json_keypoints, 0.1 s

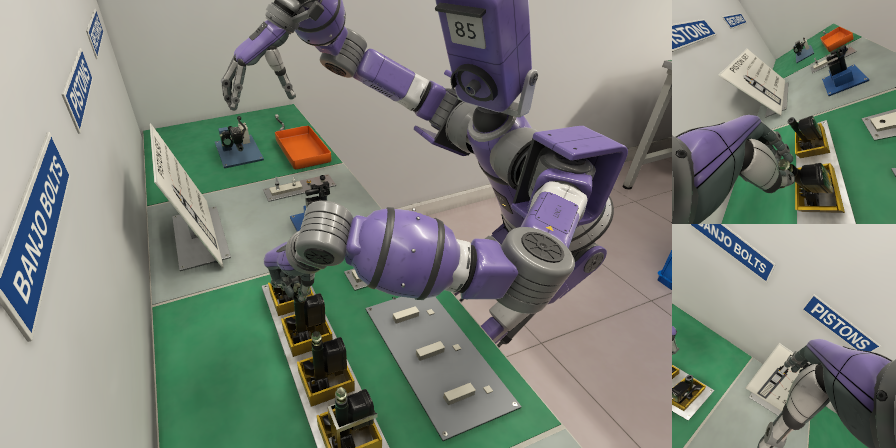R 586 -121 1182, 0 0 -100, 100 0 0, 96, tips 15 -12 123, 21 106 124, 4 106 125, -13 107 122. L 624 175 935, 0 0 -100, -40 92 0, 9, tips 15 -36 125, 24 -62 125, 6 -57 124, -10 -43 56. Base. Camera 733 726 1491, -26 -76 -59, -94 35 -4
{"right": {"points": [586.2, -120.6, 1301.9, 528.2, -120.6, 1181.9, 644.2, -120.6, 1182.0], "thumb": [14.9, -12.0, 123.1], "index": [21.1, 105.6, 124.2], "middle": [3.9, 106.3, 125.3], "ring": [-12.6, 106.7, 121.6]}, "left": {"points": [624.7, 175.5, 1055.0, 618.6, 188.3, 935.0, 629.9, 162.0, 935.1], "thumb": [14.6, -36.1, 124.6], "index": [24.5, -62.0, 125.2], "middle": [6.4, -57.5, 123.9], "ring": [-10.2, -42.6, 55.9]}, "base": [0.0, 0.0, 0.000]}

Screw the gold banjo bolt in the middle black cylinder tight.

{"right": {"points": [586.1, -120.6, 1302.0, 528.2, -120.6, 1181.9, 644.2, -120.6, 1182.0]}, "left": {"points": [623.4, 175.1, 1055.0, 611.9, 190.5, 935.0, 633.9, 158.9, 935.1], "thumb": [14.6, -28.1, 124.6], "index": [24.5, -67.0, 125.2], "middle": [6.4, -64.5, 124.9], "ring": [-10.3, -41.6, 57.9]}, "base": [0.0, 0.1, 0.000]}
